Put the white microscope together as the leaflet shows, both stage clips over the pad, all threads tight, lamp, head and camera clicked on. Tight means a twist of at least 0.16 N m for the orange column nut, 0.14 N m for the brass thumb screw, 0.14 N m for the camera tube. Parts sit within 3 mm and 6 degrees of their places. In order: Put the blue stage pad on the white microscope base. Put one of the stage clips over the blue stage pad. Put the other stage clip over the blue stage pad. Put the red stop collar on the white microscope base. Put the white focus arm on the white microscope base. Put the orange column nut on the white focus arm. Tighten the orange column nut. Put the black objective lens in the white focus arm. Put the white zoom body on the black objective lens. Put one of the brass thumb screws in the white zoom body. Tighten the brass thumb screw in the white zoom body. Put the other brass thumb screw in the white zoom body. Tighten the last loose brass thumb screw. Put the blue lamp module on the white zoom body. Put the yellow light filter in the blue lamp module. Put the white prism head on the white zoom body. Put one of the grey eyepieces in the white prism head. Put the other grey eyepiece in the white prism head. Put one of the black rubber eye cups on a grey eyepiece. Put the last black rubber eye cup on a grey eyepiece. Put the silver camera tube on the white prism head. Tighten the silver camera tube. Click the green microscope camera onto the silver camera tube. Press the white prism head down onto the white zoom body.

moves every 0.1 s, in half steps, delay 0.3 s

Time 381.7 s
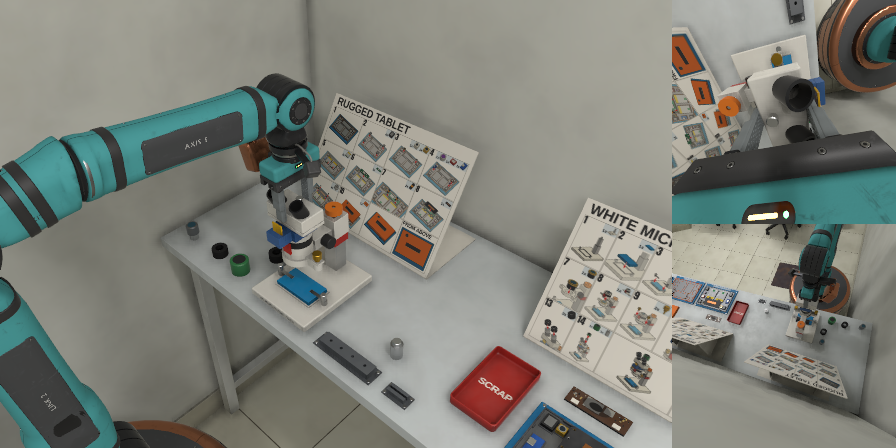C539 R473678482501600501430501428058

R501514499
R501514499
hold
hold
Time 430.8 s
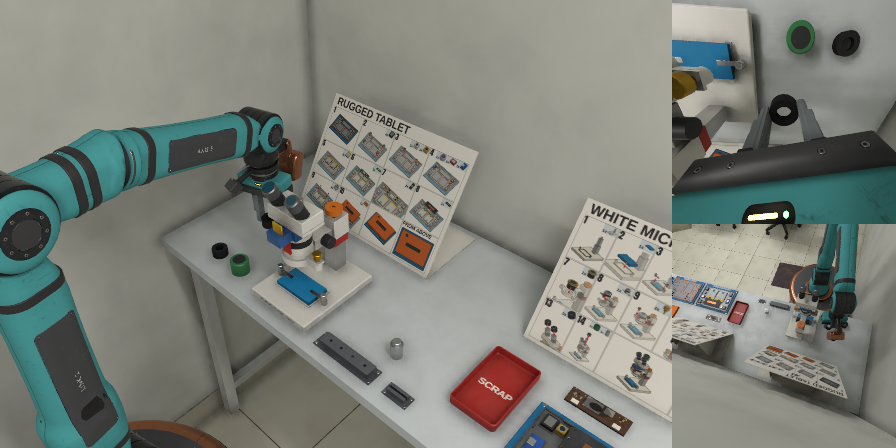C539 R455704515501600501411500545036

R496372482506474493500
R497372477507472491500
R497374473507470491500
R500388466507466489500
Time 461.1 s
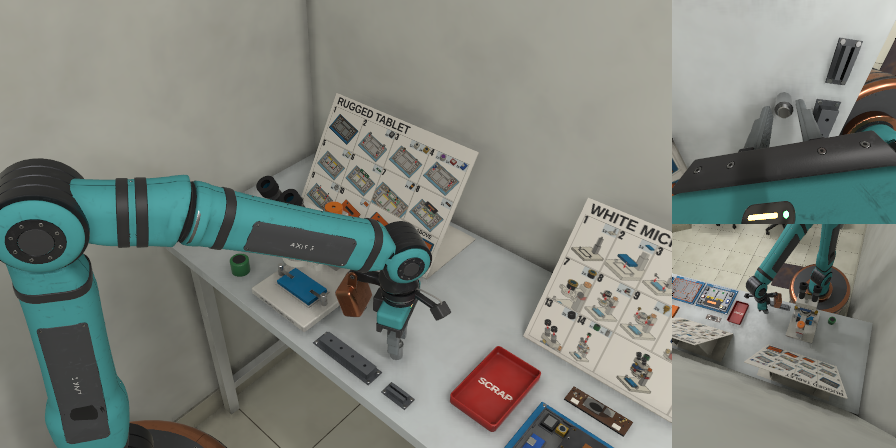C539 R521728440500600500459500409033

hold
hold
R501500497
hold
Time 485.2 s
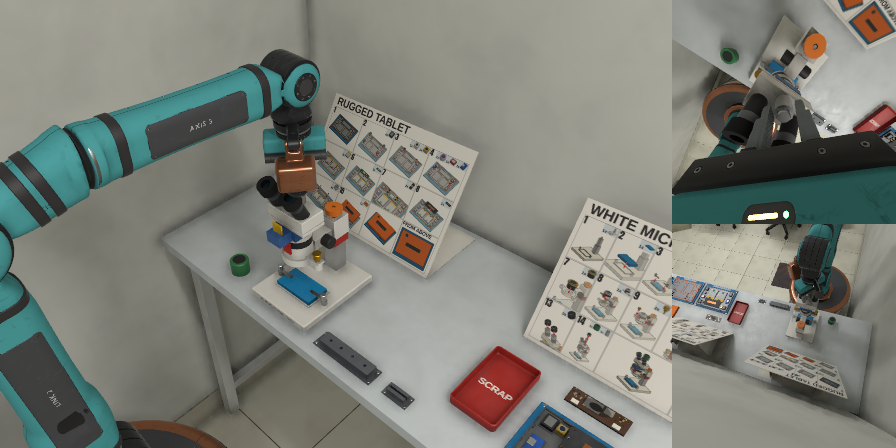C539 R476668485500600501598500518031

R500500496499372497500
R499500494500370500500
R499498496500370500500
R500498496500370500500
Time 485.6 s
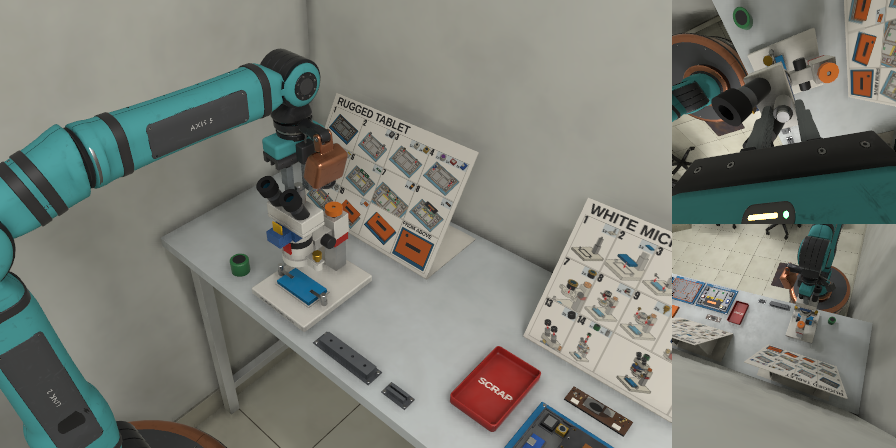C539 R476668485500600500564499577031

R499498496501370497500
R499500496502370498500
R500500496500370498500
R499500496500370500500
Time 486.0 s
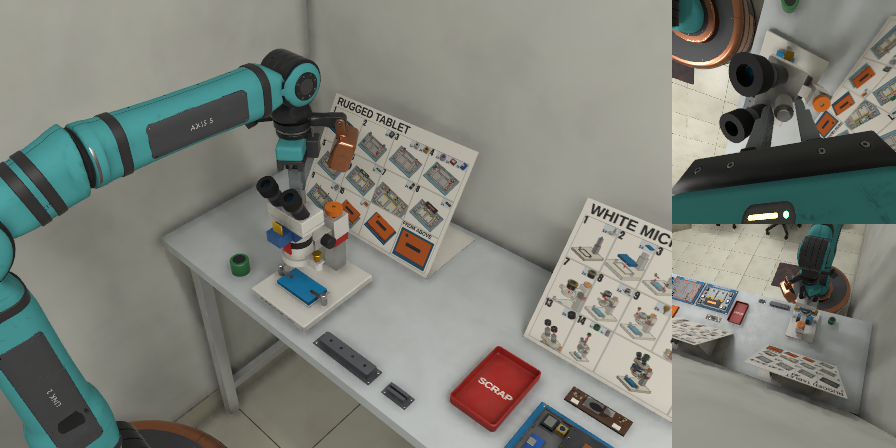C539 R476668484500600500503500600031

R499500497500372500500
R500500497500372500500
R500500497500370500500
R501500497500370500500
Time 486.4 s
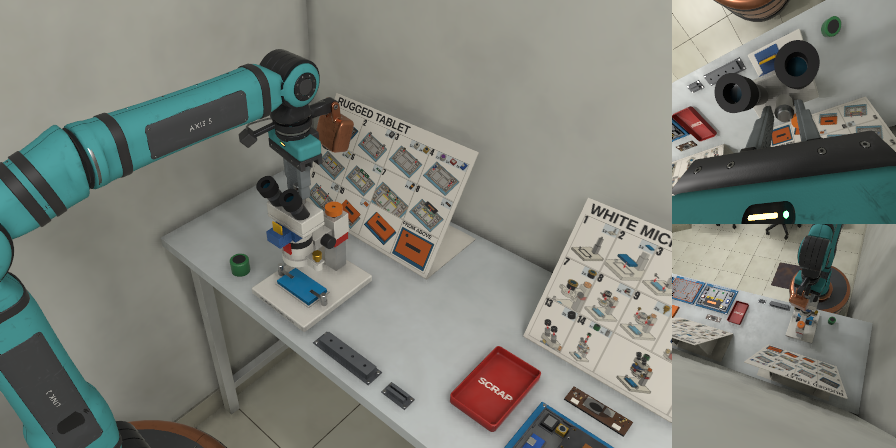C539 R476668484501600500434500575031

R501498497500370500500
R500498498500370500500
R500498498500370498500
R500500498500370498500
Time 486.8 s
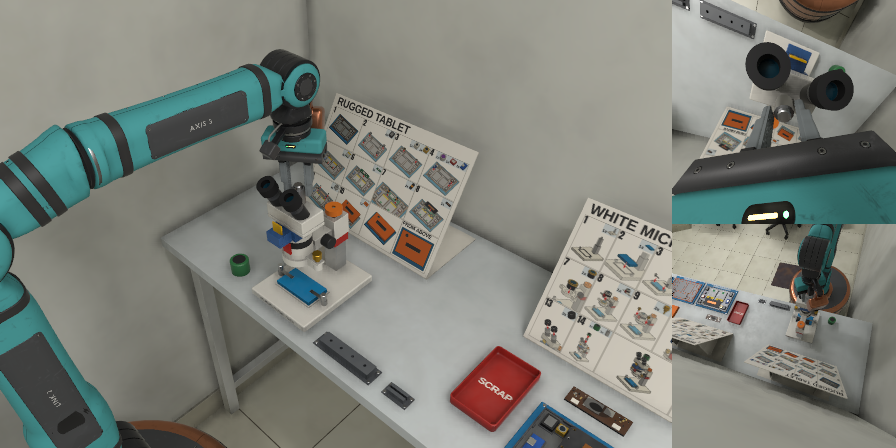C539 R476668485500600500401500510031

R500500496500372500500
R500500496500372500500
R501500496500370500500
R500500497500370500500
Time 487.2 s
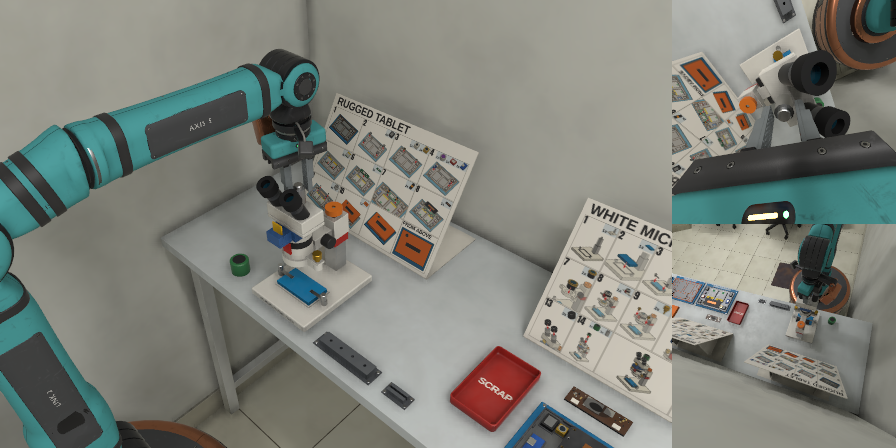C539 R476668485501600501426501433031

R499500498499370498500
R499500498499374498500
R500498498500396498500
R500498496500422500500
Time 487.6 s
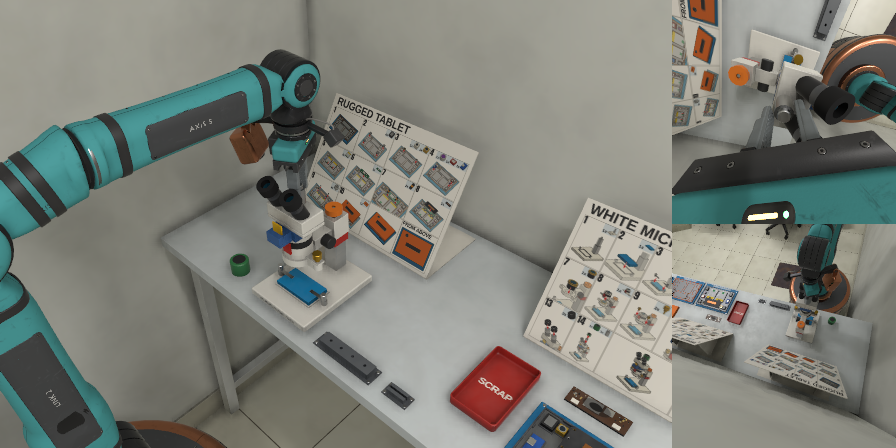C539 R476668485500600501482501402031

R501498496500454500500
R499500497
R499500497
hold
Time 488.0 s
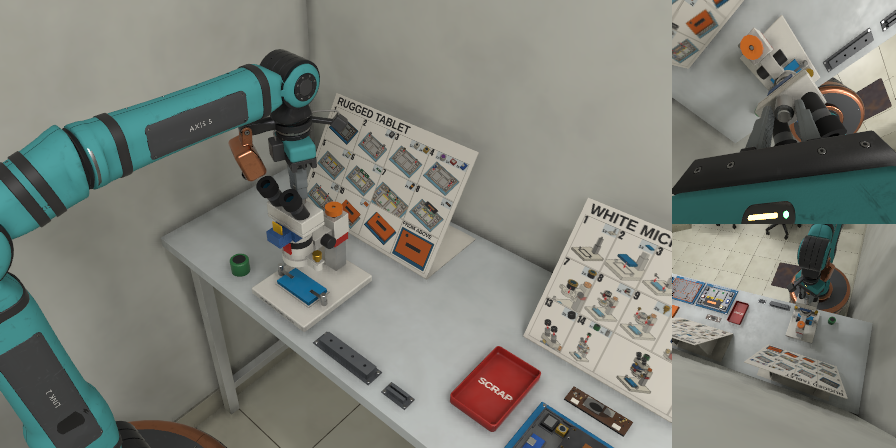C539 R476668485500600501541501409031

hold
R500500496500500500495
hold
R499498497500500500495
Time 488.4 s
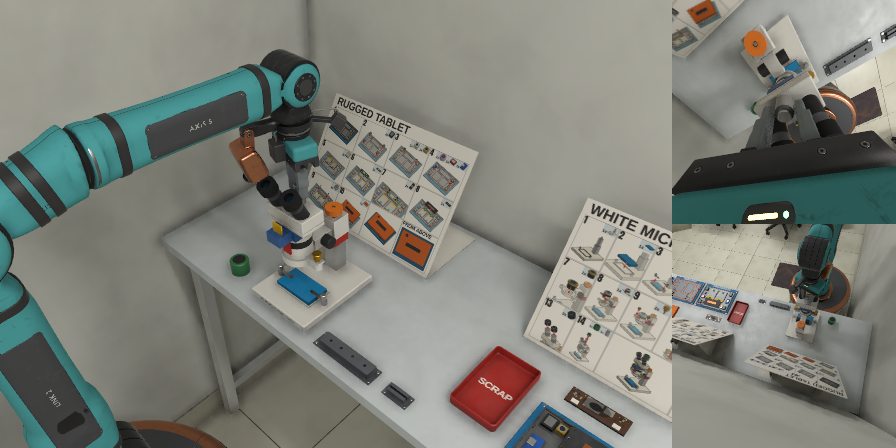C539 R476668485500600501544501410031

hold
R499498497500500500495
hold
hold
R499498497500516500504
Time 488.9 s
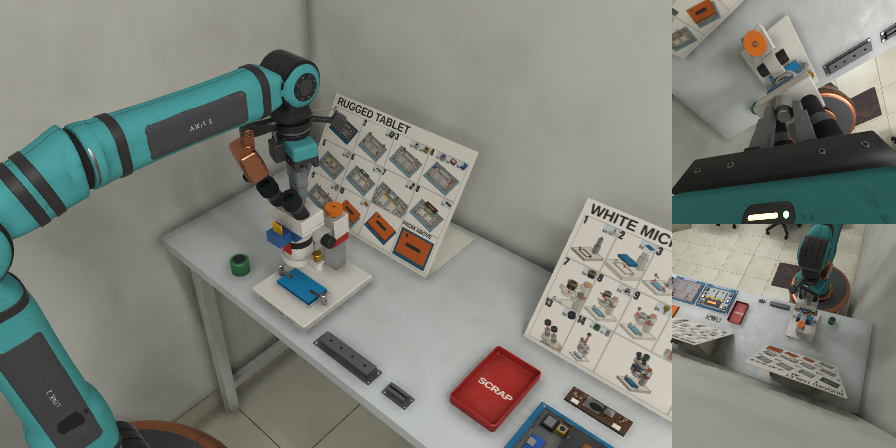C539 R475668485500600501544501410025

R499498497500534500500
R499498497500564500500
R499498497500590500500
R501498496501608502500
R501498496502614502500
R500498496500616502500
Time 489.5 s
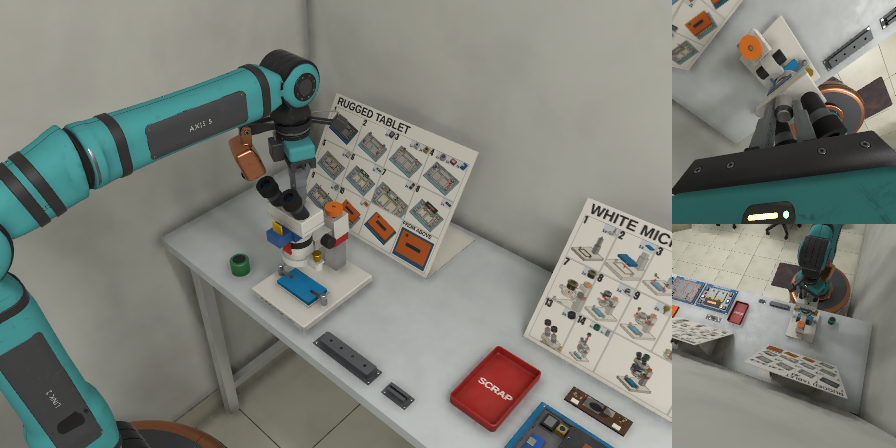C539 R475668485501600501529501404025

R499500496500616502500
R499498496501616502500
R500498496501616502500
R499498496501616502500
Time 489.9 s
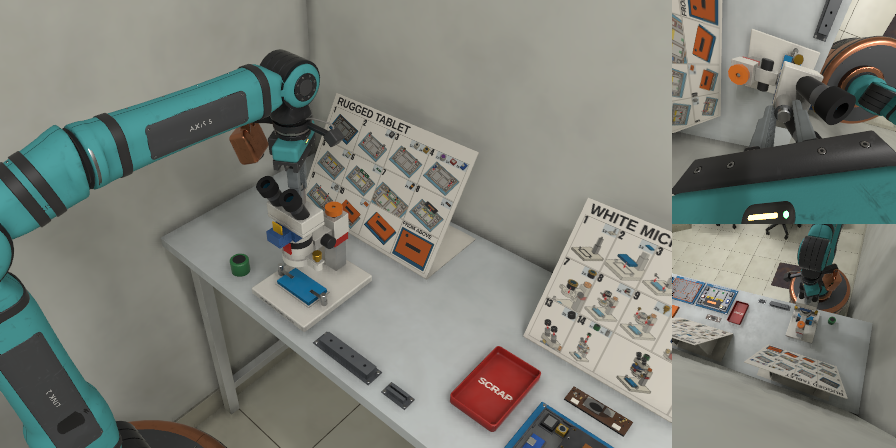C539 R476668485500600501467501406025

R500498497500616500500
R499500497499616502500
R499500497499616502500
R498500498500616502500
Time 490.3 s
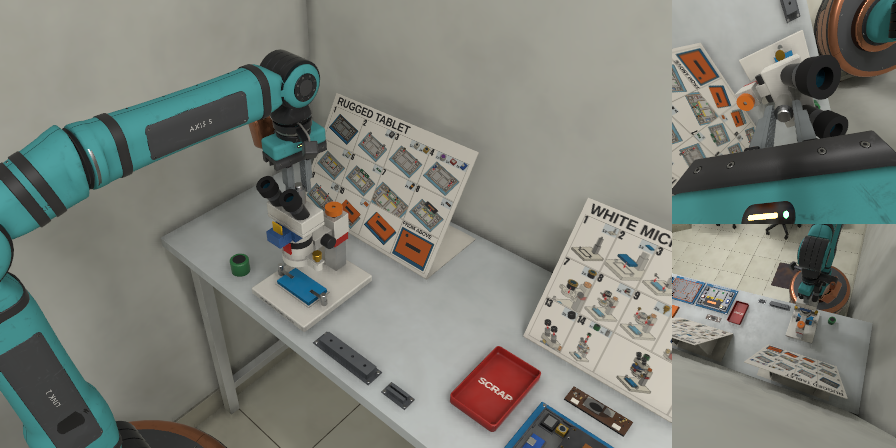C539 R476668485501600501411501454025

R500498498500616502500
R500500498500616502500
R499500498502618501500
R499500498502618499500
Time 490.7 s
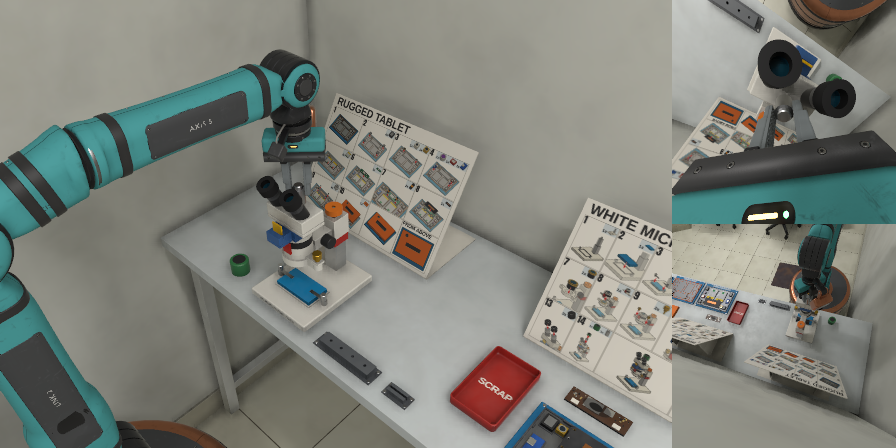C539 R476668485501600501401500511025

R499500498500616500500
R500500497501616501500
R500500497502616501500
R499500497502616501500
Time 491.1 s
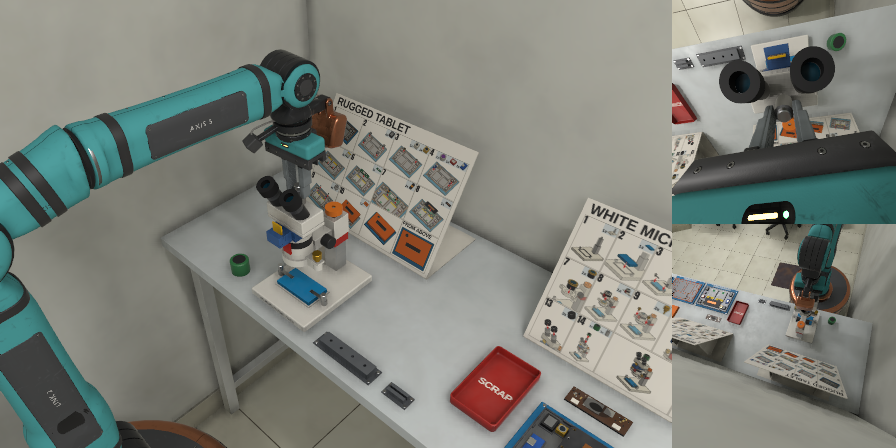C539 R476668485501600501436500577025

R499500498500616500500
R500500498500616502500
R500500498500616502500
R502500498500616502500
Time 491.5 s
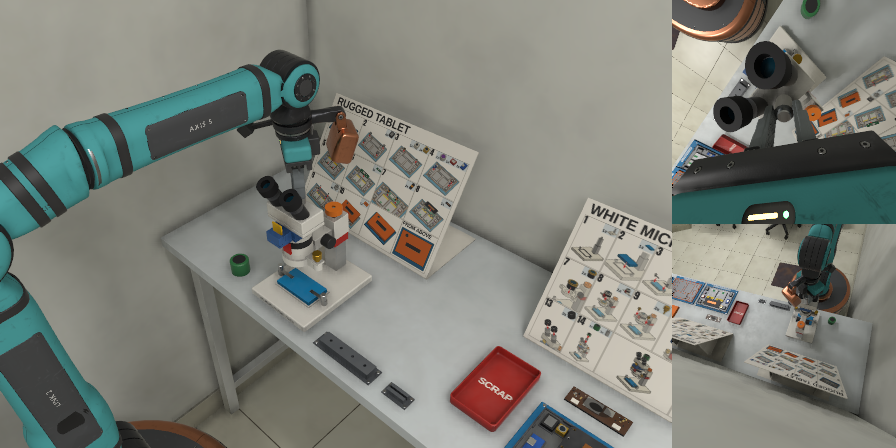C539 R476669484501600501497499600025

R501500497501614502500
R501500497501594502500
R500500497500570500500
R500500497500542500500
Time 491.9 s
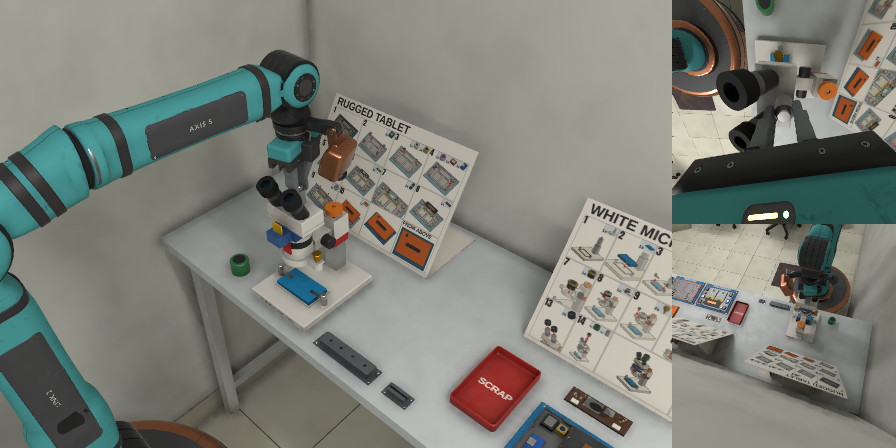C539 R476669484500600501560499580025

hold
hold
hold
hold
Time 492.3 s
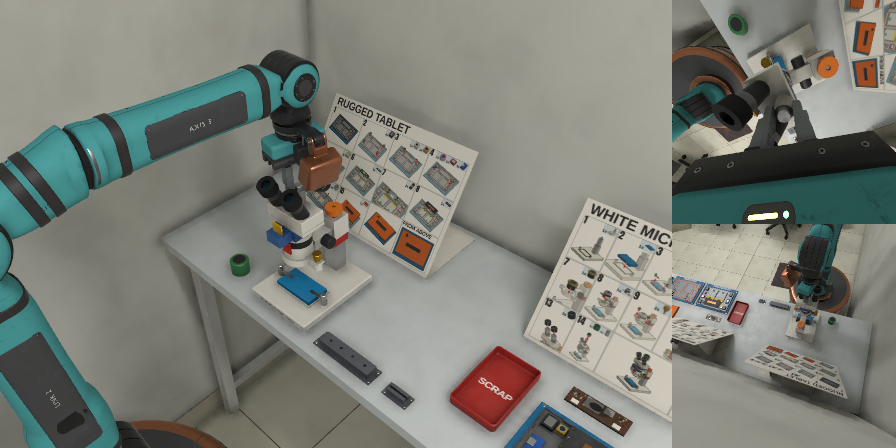C539 R476669484501600501586499551025

R499500497500500500514
R499500497500500500507
hold
hold
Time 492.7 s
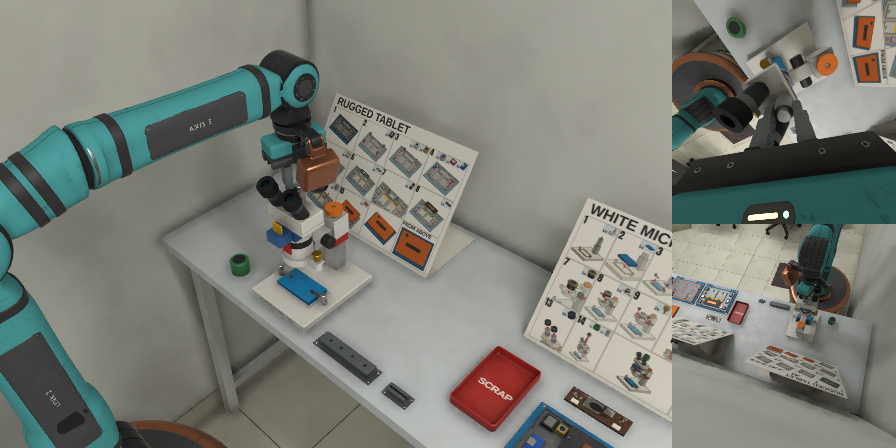C539 R476669484501600501587499550025

hold
hold
R502498497500482500500
R502498497500460500500
R501500498500424500500
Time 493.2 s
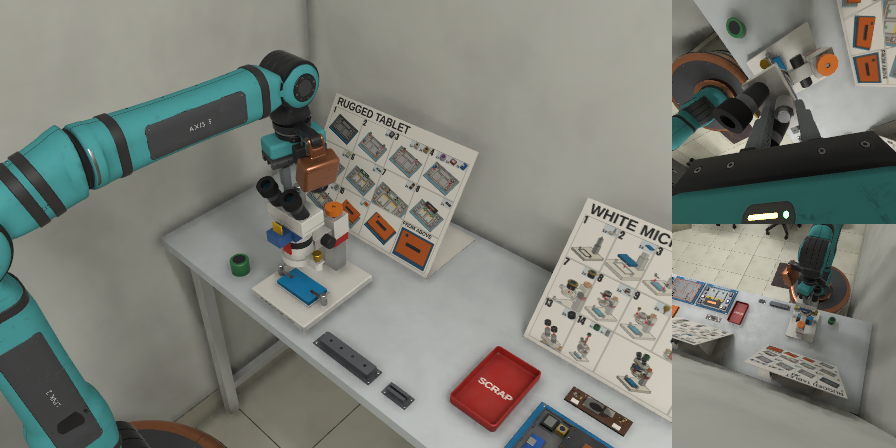C539 R475669485501600501587499550032

R499500497500396500500
R500500497500376500500
R499498496500368500500
R500498496499364498500
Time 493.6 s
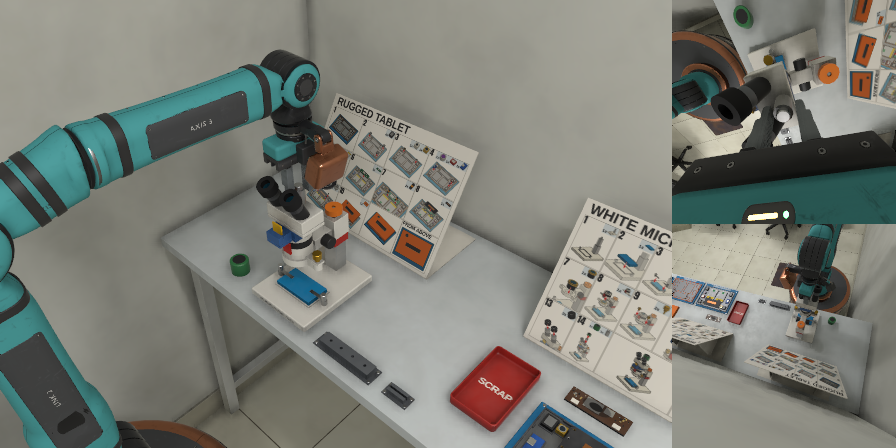C539 R476669485500600501564499577032

R499498496499364498500
R500500498500364498500
R500500498500364500500
R501500496500364500500
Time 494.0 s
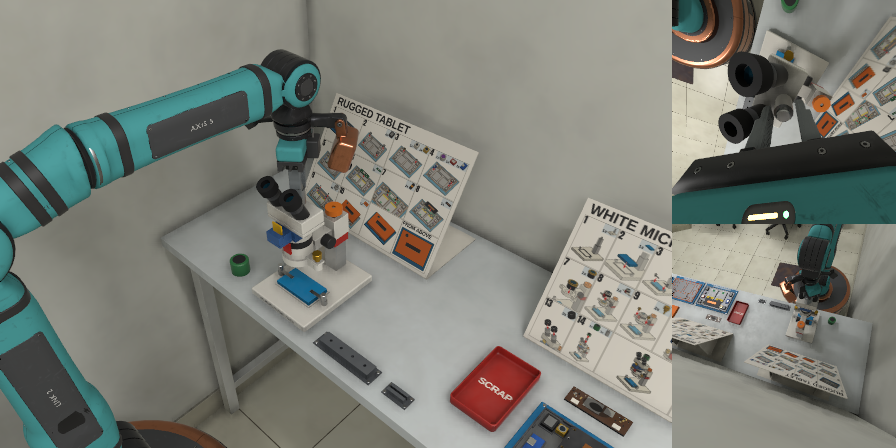C539 R476668485500600500502500600032

R500500496500364500500
R498500496501364498500
R499500496502364499500
R500500496500364500500
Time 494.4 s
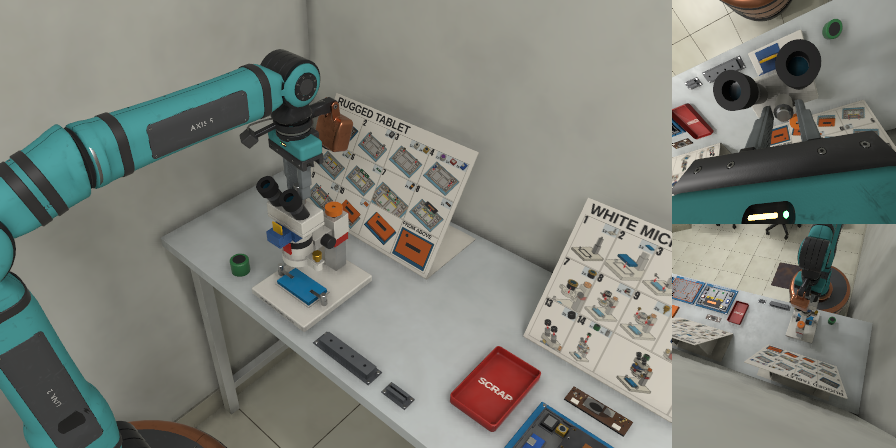C539 R476669485500600500431500572032

R501498496500364500500
R500498498500362500500
R498498498500362500500
R499500498500364500500
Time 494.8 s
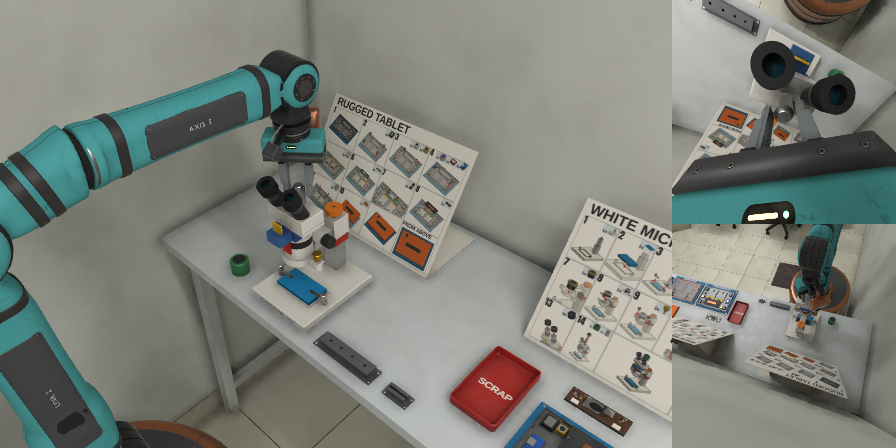C539 R476669485501600501400501493032

R499500497500364500500
R500500497500364500500
R500500497499364498500
R501500497499364498500
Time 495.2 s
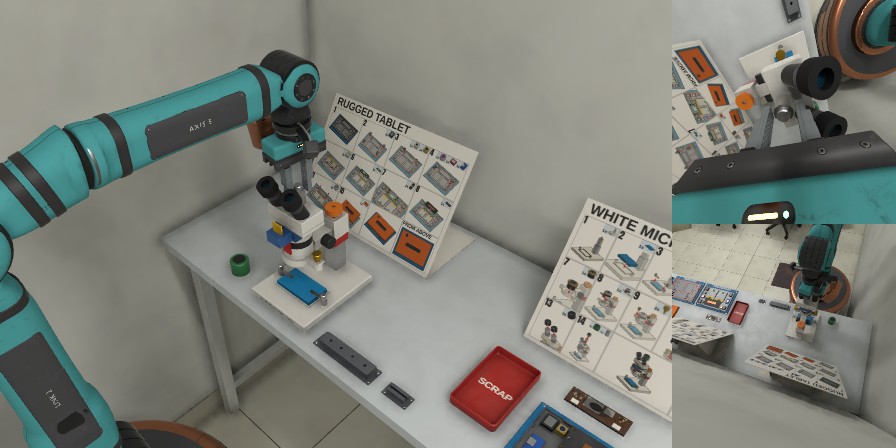C539 R475669485500600501435501424032

R501500496499368498500
R500498496500390500500
R500498496500418500500
R500498498500452500500
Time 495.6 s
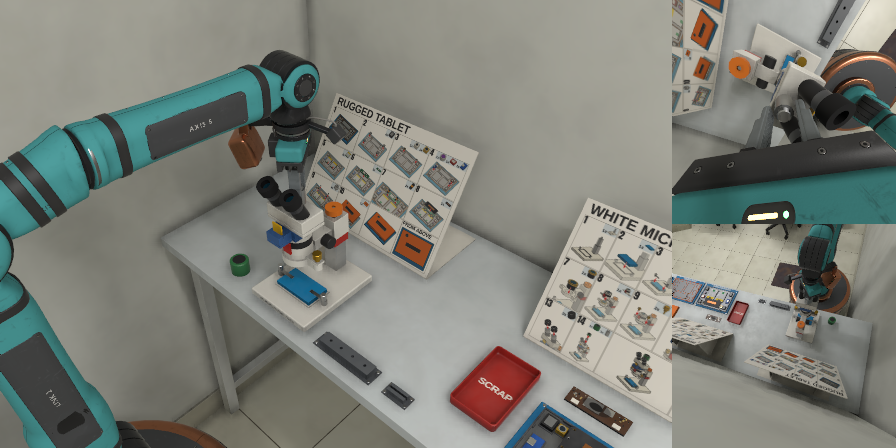C539 R475669485500600501498501400032

hold
hold
hold
hold
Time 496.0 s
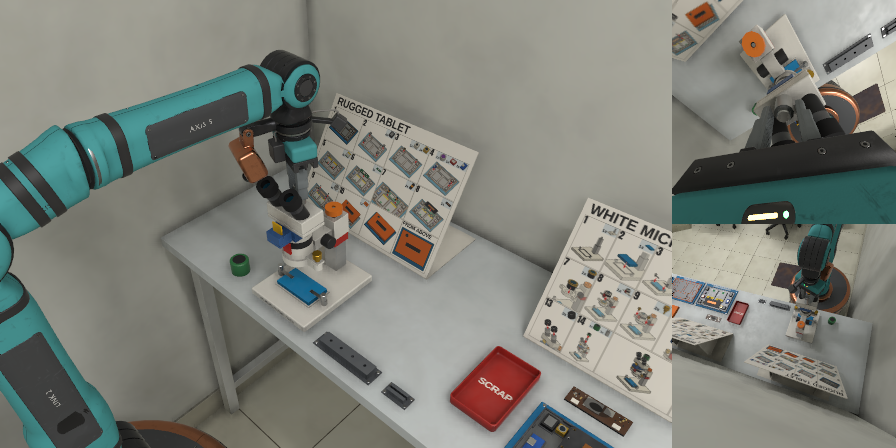C539 R475669485500600501543501410032

R500500496500500500493
hold
hold
R499500497500500500493
hold
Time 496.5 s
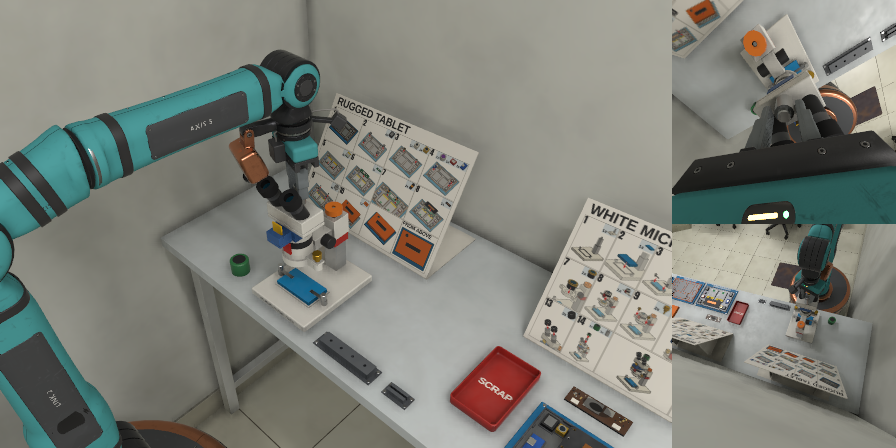C539 R475669485500600501544501410030

hold
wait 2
R499500497500516500500
R501500498500534500500
R501500498500564500500
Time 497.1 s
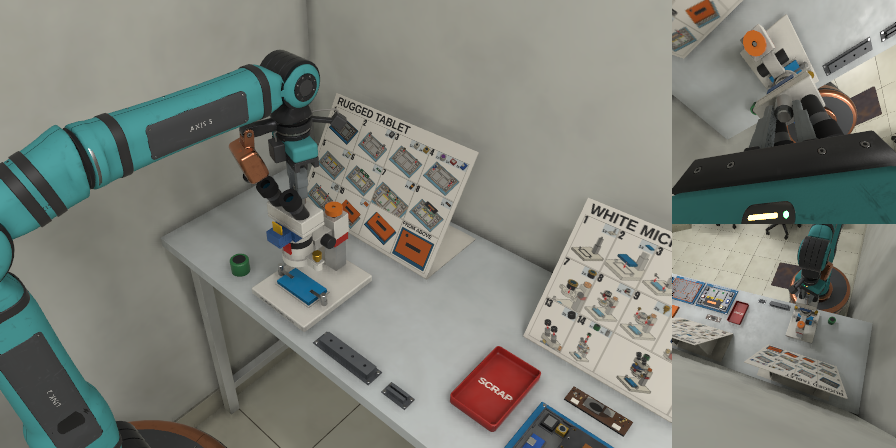C539 R475669485500600501544501410025

R501500498502590501500
R501500498502608501500
R500500498502616500500
R500500498500616500500
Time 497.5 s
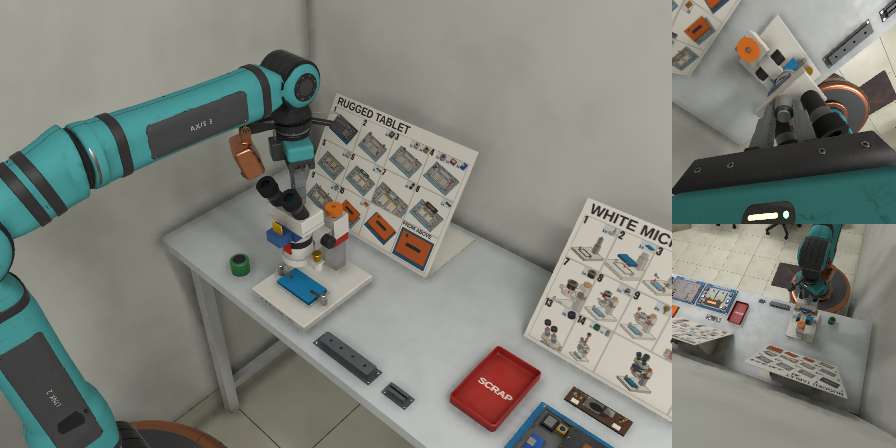C539 R475669485500600501522501403025

R499500496500618500500
R501500496501618502500
R501500497501618502500
R500500497501618502500
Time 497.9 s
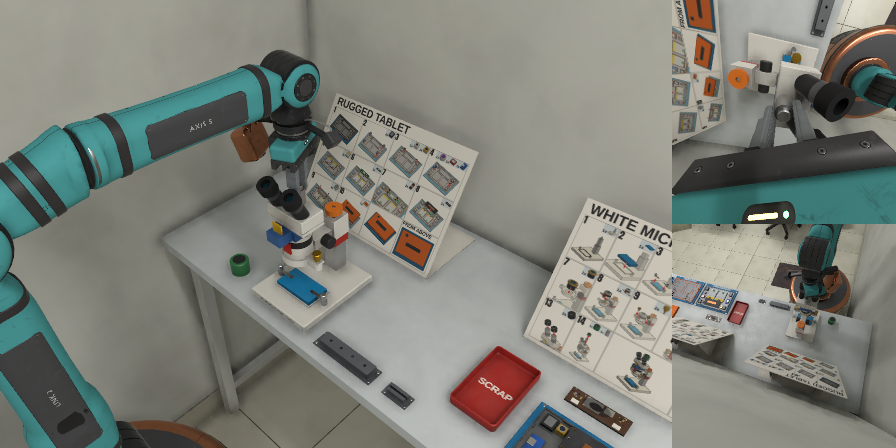C539 R476669485501600501450501413025

R500500497502618501500
R499500497502618501500
R499500497500618500500
R500500498500618502500
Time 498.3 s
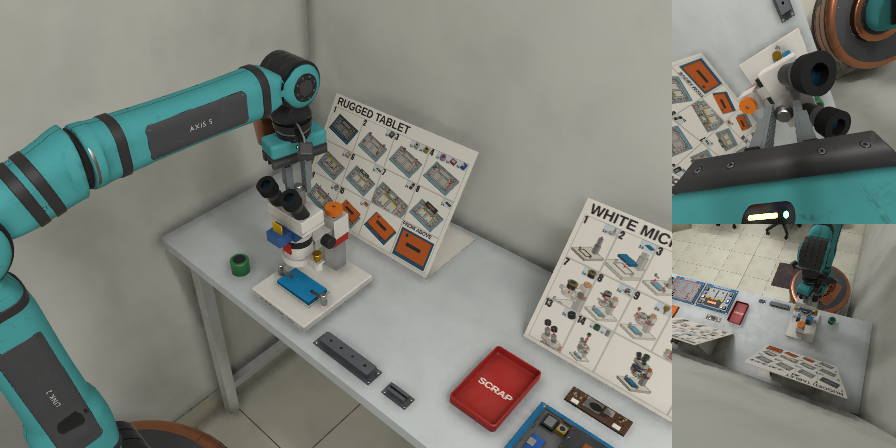C539 R476669485501600501410501456025

R500500498500618502500
R500500498500616502500
R499500498501616502500
R501500497501618502500
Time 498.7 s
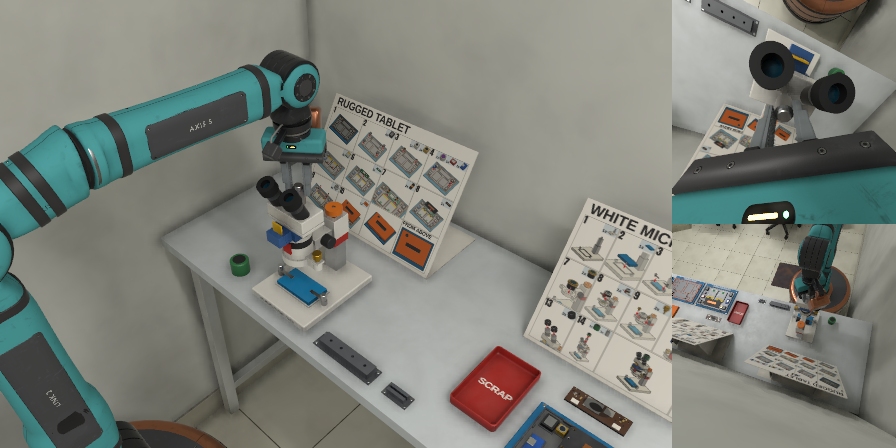C539 R476669485500600500405500531025

R500500497501618502500
R500500497500618500500
R499500497500618500500
R499500497500618500500
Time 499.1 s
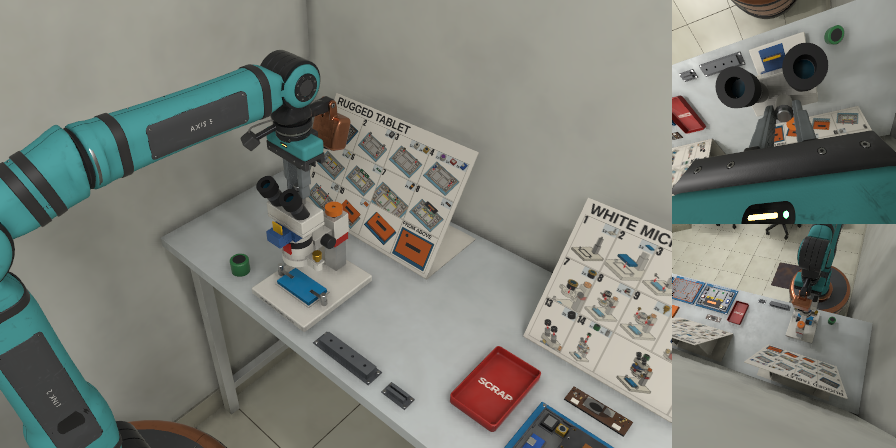C539 R476669485500600501445500584025

R500500498500614500500
R500500498500594500500
R500500498500570500500
R500500498500542500500
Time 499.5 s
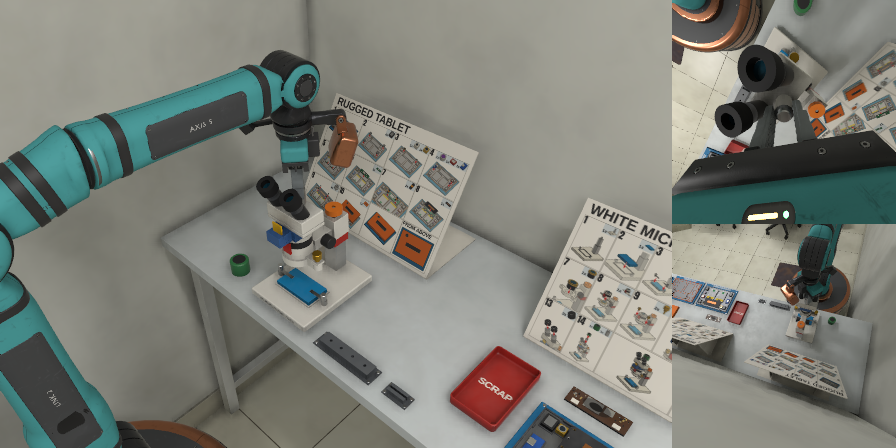C539 R476669485500600501510499600025

hold
hold
hold
hold
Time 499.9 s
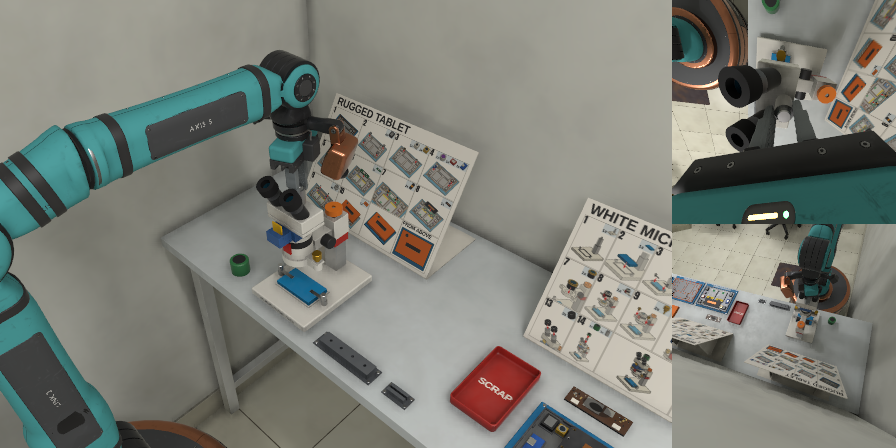C539 R476669485501600501539499592025

R501500497500512500500
R501500497500524500500
R501500497501538502500
R501500497501546502500
R501500497500548500500
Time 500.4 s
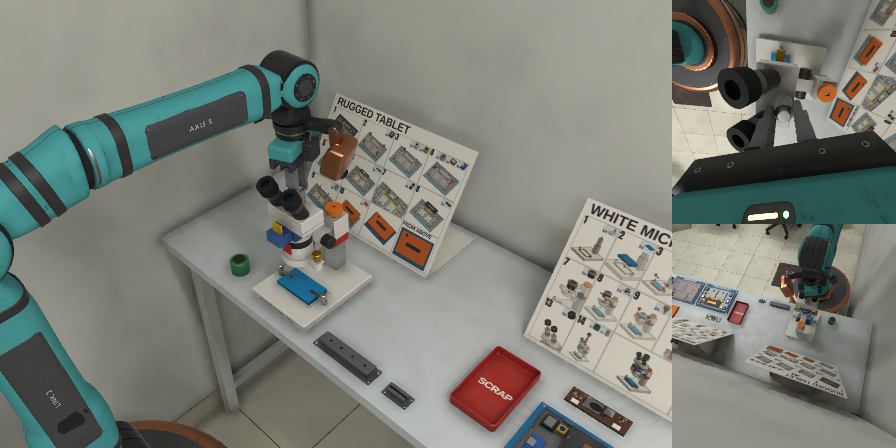C539 R476669485501600501541499591025

R501500497500544500500
R500500497500536500500
R500500497500528500500
hold
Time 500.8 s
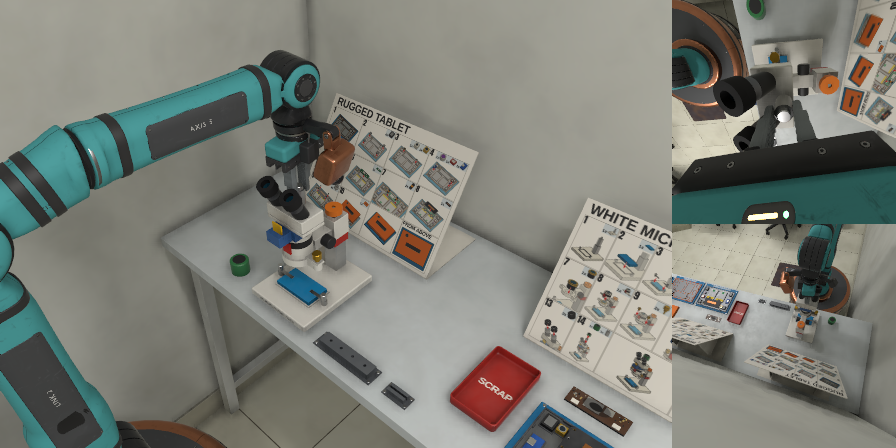C539 R476669485500600501561499579025

hold
hold
hold
hold
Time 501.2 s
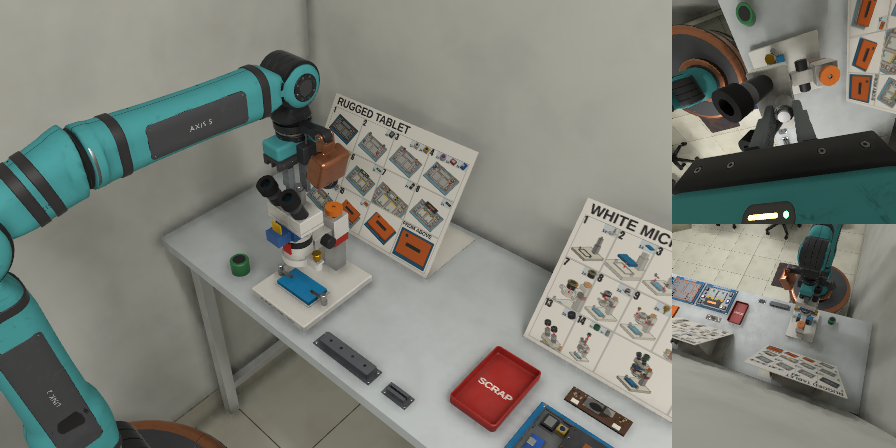C539 R476669484500600500573499568025

R500500497501510501500
R500500497501516501500
R500500497501522501500
R500500497500524500500
R500500497500522500500
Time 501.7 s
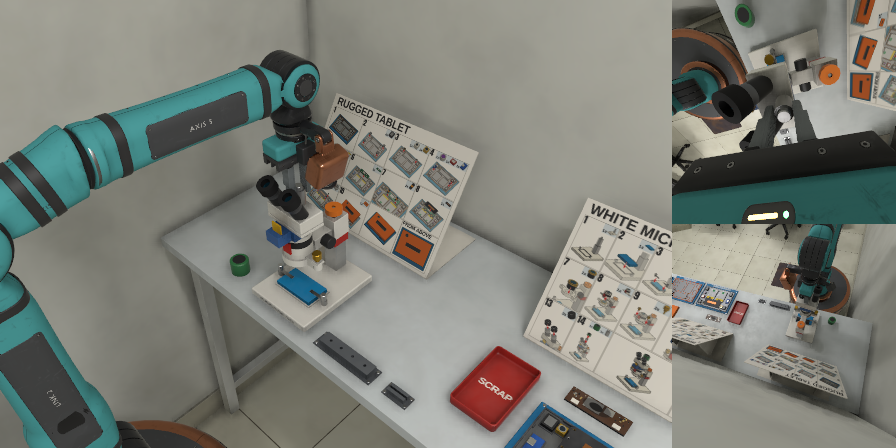C539 R476669484500600501576500565025

R500500497500518500500
R500500497500512500500
hold
hold
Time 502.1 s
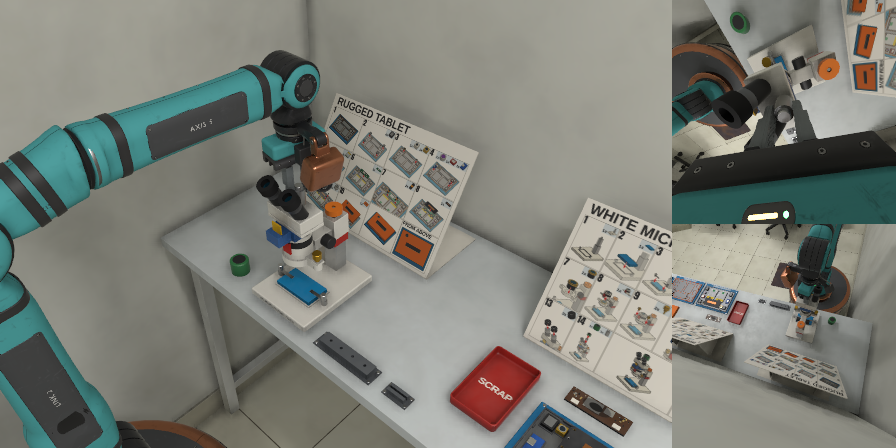C539 R476669485500600501583500556025

hold
hold
R499500497500502500515
R499500497500502500508
hold
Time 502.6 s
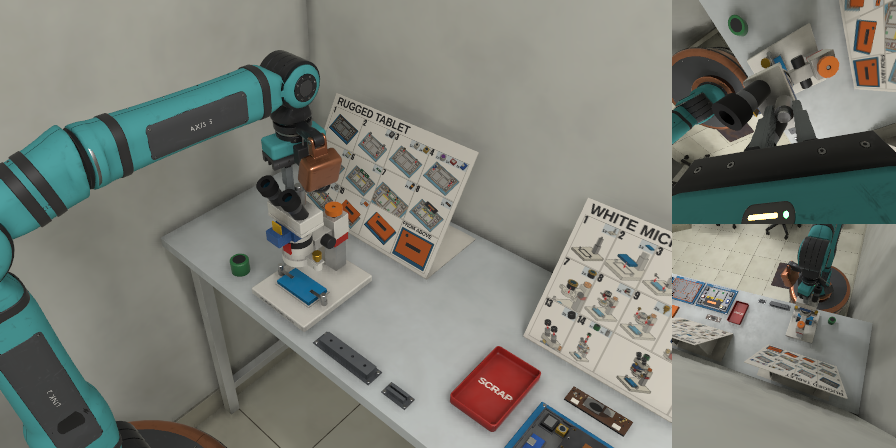C539 R476669485500600501584500553025

R500498496
hold
hold
hold
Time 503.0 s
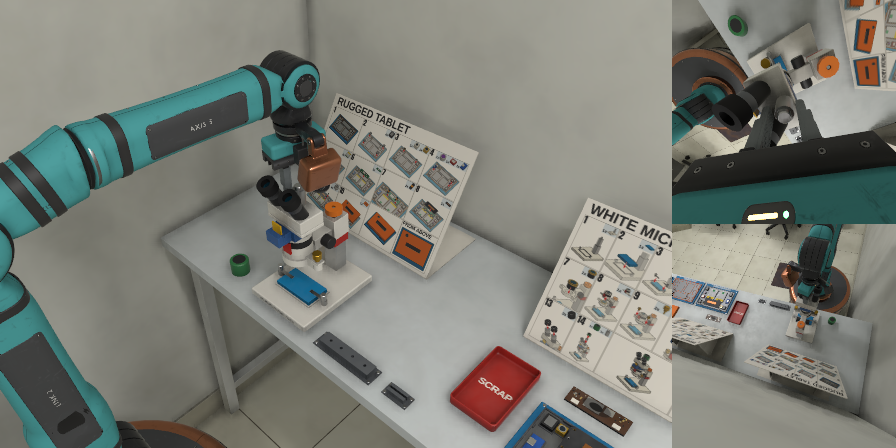C539 R476669484500600501585500553033

R499494497
R499486497
R499478497
R500470496
R500450496
R499432497500498500500
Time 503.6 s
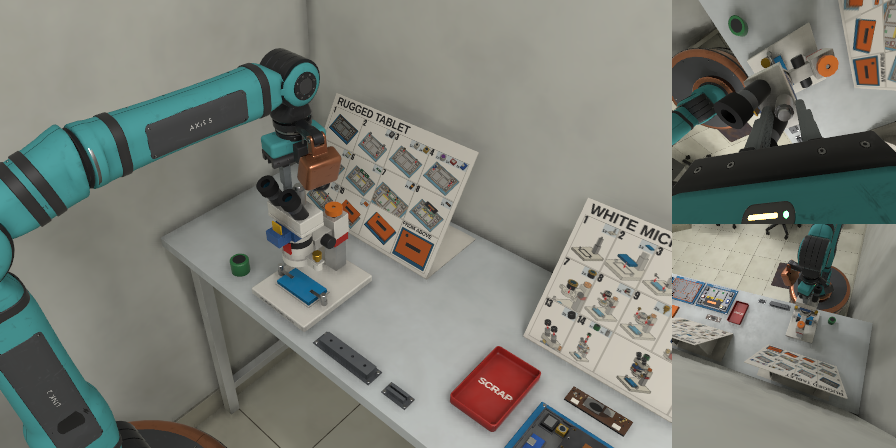C539 R476668484500600500585500553033

R496426500500494500500
R491432504500490500500
R487454506500482500500
R480474508499476502500
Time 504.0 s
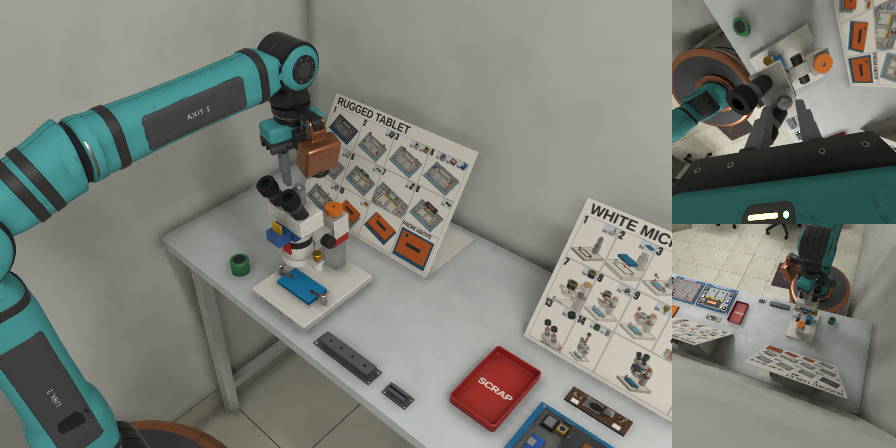C539 R475658484500600500584500554033

R475490512500468500500
R470496517500462500500
R466496519500458500500
R464496521500456500500
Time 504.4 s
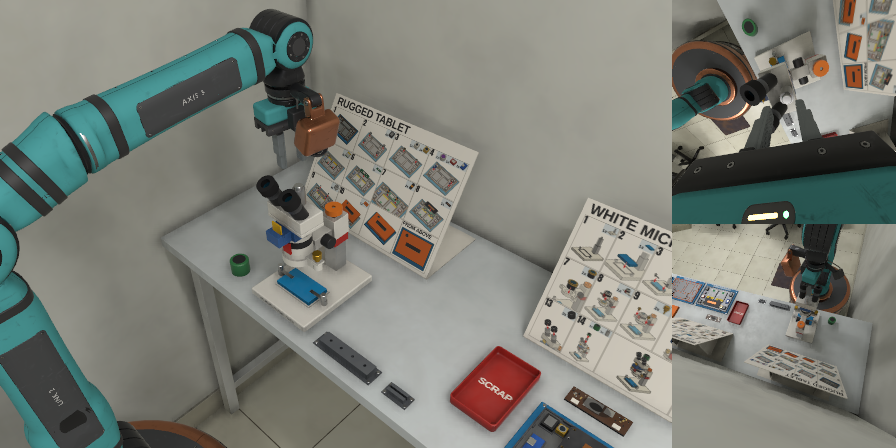C539 R473652486500600500579500562033

R466498522500456500500
R466498521501456502525
R465498520501456502500
R465498520501456502500
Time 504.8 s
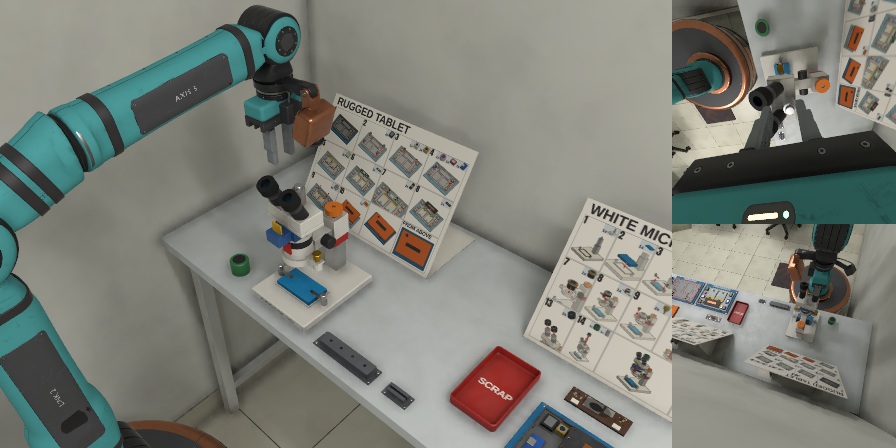C539 R468651490500600500562500579033

R465498519500456500500
R465498519500456500500
R464496518500456500500
R462496521502456499500
